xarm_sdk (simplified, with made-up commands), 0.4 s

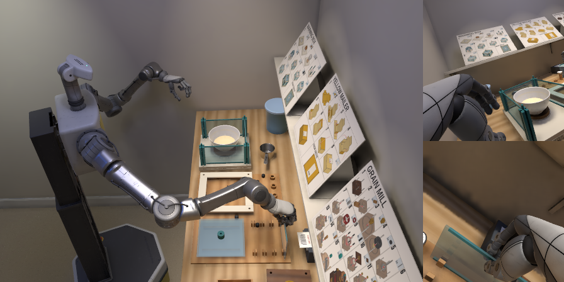R 723 -651 119, 5 -2 -100, 92 -38 5, 0, tips 17 42 134, 26 57 136, 7 57 134, -11 44 68. L 588 263 236, 19 -52 -83, -81 40 -44, 40, tips 14 -23 134, 26 -79 135, 7 -79 135, -11 -43 71. Base. Camera 139 -1576 1432, 24 74 -63, 93 -35 -6
right.set_servo_cartesian([723.5, -651.5, 119.4, 177.0, 0.0, 67.6])
right.set_gripper_position(0)
right.move_thumb(17.1, 41.7, 133.9)
right.move_index(26.1, 56.8, 135.6)
right.move_middle(6.6, 57.3, 134.4)
right.move_ring(-10.6, 43.6, 68.2)
left.set_servo_cartesian([588.4, 263.3, 236.5, -152.1, -20.1, -126.6])
left.set_gripper_position(327)
left.move_thumb(14.0, -22.7, 134.1)
left.move_index(26.1, -78.7, 135.5)
left.move_middle(7.0, -79.0, 135.3)
left.move_ring(-10.6, -43.4, 71.1)
base.move(0.0, 0.0, 0.0)

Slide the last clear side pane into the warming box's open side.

right.set_servo_cartesian([723.9, -651.5, 120.3, 177.0, 0.0, 67.7])
right.move_thumb(18.7, 58.1, 127.9)
right.move_index(23.5, 47.4, 132.0)
right.move_middle(6.1, 51.9, 131.4)
right.move_ring(-10.6, 44.1, 63.1)
left.set_servo_cartesian([588.4, 263.4, 236.4, -152.0, -20.2, -126.6])
left.set_gripper_position(328)
left.move_thumb(14.1, -23.4, 134.3)
left.move_middle(6.9, -78.8, 135.1)
left.move_ring(-10.6, -43.5, 70.8)
